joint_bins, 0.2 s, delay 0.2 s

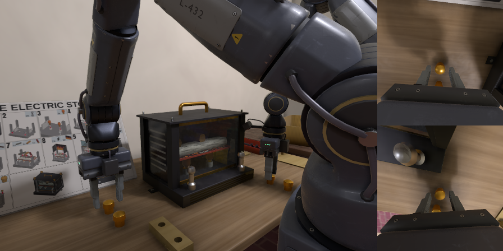R joints -29 44 -20 125 -20 18 16, 352 -127 35, 0 0 -100, 28 -96 0, 45. L joints 16 47 0 87 -28 44 3, 516 332 35, 0 0 -100, -1 -100 0, 45. Torso joints 489. Base. Camera -1 492 311, 77 -62 -18, -63 -78 -1

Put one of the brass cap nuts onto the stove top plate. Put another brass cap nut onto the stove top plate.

128 129 128 128 128 127 128 105 128 128 128 128 128 127 128 105 128 128 128 128
